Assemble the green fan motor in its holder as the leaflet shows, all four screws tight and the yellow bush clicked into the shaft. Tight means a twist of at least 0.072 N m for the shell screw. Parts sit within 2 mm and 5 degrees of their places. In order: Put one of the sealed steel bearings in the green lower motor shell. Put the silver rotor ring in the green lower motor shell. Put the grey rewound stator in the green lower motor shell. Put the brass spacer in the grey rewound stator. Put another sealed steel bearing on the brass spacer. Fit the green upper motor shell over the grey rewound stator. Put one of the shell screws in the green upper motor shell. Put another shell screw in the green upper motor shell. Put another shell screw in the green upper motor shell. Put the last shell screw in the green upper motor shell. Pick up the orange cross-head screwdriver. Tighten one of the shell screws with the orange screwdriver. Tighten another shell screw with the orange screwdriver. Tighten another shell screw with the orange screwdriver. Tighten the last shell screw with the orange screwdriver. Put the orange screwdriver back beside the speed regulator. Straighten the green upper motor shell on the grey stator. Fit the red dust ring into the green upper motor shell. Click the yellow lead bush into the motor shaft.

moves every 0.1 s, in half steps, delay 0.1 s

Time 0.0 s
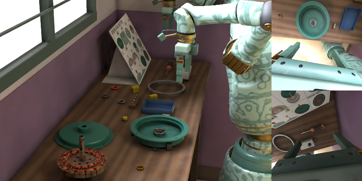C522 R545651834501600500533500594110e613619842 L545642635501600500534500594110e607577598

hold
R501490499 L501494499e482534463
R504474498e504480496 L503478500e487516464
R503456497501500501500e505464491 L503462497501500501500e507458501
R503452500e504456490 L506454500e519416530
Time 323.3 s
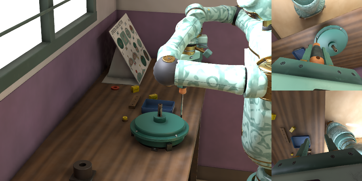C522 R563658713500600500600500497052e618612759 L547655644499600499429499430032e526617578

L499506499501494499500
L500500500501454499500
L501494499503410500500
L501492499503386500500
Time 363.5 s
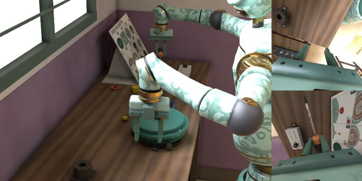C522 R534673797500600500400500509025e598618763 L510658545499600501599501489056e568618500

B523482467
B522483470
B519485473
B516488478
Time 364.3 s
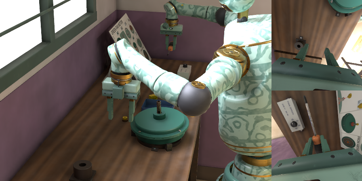C522 R548673823500600500403500522025e608618782 L490658577500600500597501476056e540618526

hold
hold
hold
hold
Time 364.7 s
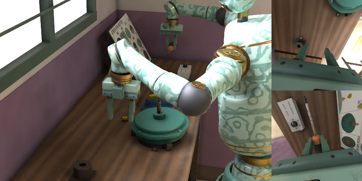C522 R548673823501600500402500522025e608618782 L491658577499600501597501476056e540618526

R499520499
R497546500
R496572499
R494588498501498501500
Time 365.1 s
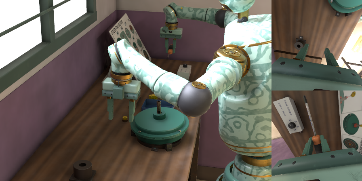C522 R548679823501600500402501522025e607621782 L491658577499600501597501476056e540618526

R496588499
R497578500
R497558500
R500538500
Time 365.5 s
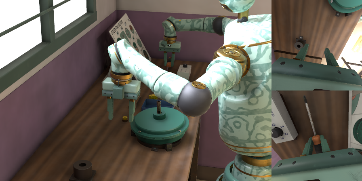C522 R547697822500600500402500521025e605629781 L491658577499600501597501476056e540618526

R500518500500500500500
R500506500
R500506500
R500510500
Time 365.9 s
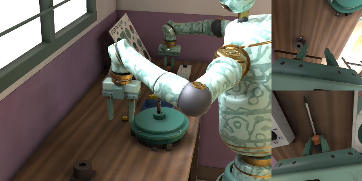C522 R547701822500600501402500522025e603632780 L491658576499600501597501476056e540618526

hold
hold
R500504500
R500500500499500501521 L502500507500498500500
L516500536500492500500
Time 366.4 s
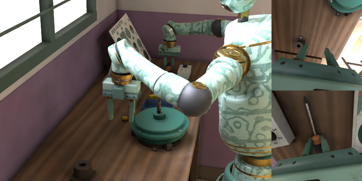C522 R547701822500600501402500522025e603632780 L491658576499600501597501476056e540618526

R503494500 L534500567501482499504
R503472500 L548502596503474497500
R500450500 L555504613503470497500
R500442500 L558504621503470497500
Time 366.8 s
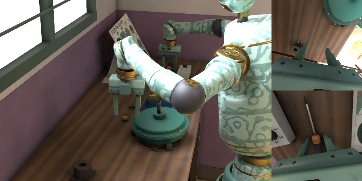C522 R547699822500600500402500522046e604631780 L496658589500600501599500488060e534617529

R504446493 L559502620503470497503
R514450457499506499500 L555502610503472497500e428474575
R526450416499514499500 L551502602503472497500
R533450393500522500500 L551502602504472496500
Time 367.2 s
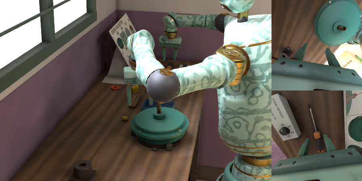C522 R547688819500600500403500523046e610625782 L508659614502600501600498510063e518613543

R534448386500526500500 L556502611504472496500
R536448385497528500500 L557504620501470496504
R536448382496526499500 L560504623501468496500
R537448380496526499500 L560504623504468496500
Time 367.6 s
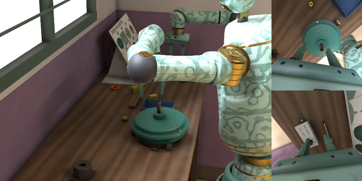C522 R555677796499600501408499540046e627622784 L518660637505600502595495530067e505607565

R537448380499526499500 L561502621504468496500
R537448380499526499500 L555502613503470497503
R537450383496524499500 L548502596503476497500
R533454393496522499500 L532502566503484497500
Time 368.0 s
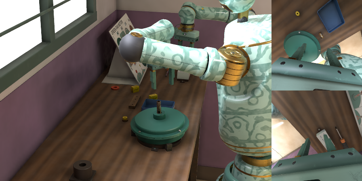C522 R563666771499600502417499556046e634620784 L530661662507600503586493551070e499601594

R527460409499518499500 L515500532
R517472435499512499500 L502500510503496500500
R508486467
hold
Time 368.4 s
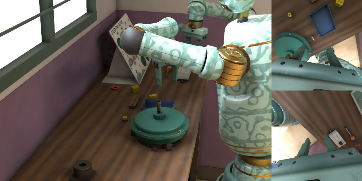C522 R569658753499600502425499567046e633618784 L534661671508600504581491558070e500600603

hold
L501498499
B500503505
B499511519
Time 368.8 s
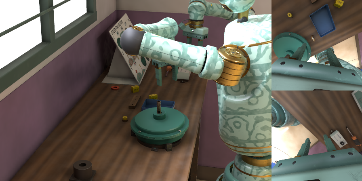C522 R570658752500600500426500567046e633618784 L534661671508600505581491558070e500600603

R500498497500502500500 B497521537
B495530551
B494535558
B495533556
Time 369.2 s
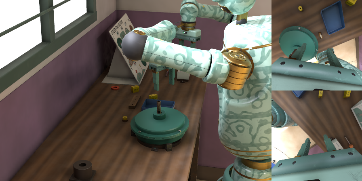C522 R557658739500600500420500560046e617618776 L530661655507600505575491565070e502600584

B496526545
B498516528
hold
hold
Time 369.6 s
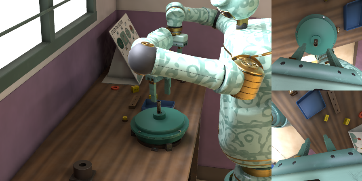C522 R542657718500600501413500549046e596618764 L526661631507600507566491575070e508600558

hold
hold
hold
hold
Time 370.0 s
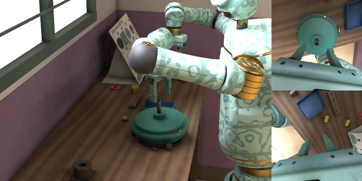C522 R541657718500600500413500549046e596618763 L526661631507600506566491575070e508600557

hold
L502498504500502500500
L500498508500504500500
hold
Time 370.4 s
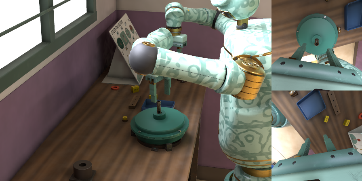C522 R542658718500600500413500549046e596618763 L526661631507600506566491575070e508600557

hold
hold
hold
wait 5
L496518499500500497500
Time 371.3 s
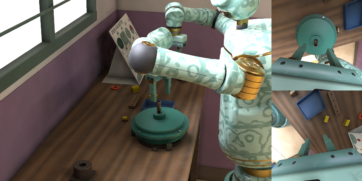C522 R542658718500600500413500549046e596618763 L526661632507600506567491574070e507600558

L490538499501500496500
L494558500
L503566503
L507558504
